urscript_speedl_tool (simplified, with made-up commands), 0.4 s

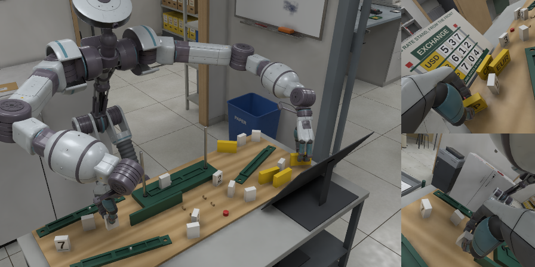R -312 893 966, -1 100 0, -64 0 77, 14, tips 22 41 152, 30 76 154, 6 76 154. L 426 920 1368, 1 100 0, -10 0 100, 15, tips 21 -39 153, 30 -74 155, 6 -76 154. Base. Camera 988, 0 51 86, 100 0 0

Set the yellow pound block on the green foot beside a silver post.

right: speedl(in_tool([0.000, -0.001, -0.067, 0.00, 0.00, 0.00]), a=5)
right: rq_move(254)
right: set_thumb([0.000, 0.000, 0.000])
right: set_index([0.000, 0.000, 0.000])
right: set_middle([0.000, 0.000, 0.000])
left: speedl(in_tool([0.094, -0.090, -0.150, 0.06, -0.03, -0.19]), a=5)
left: rq_move(254)
left: set_thumb([0.002, -0.012, -0.005])
left: set_index([-0.001, 0.010, -0.005])
left: set_middle([0.000, 0.008, -0.003])
set_base([0.000, 0.000, 0.000])
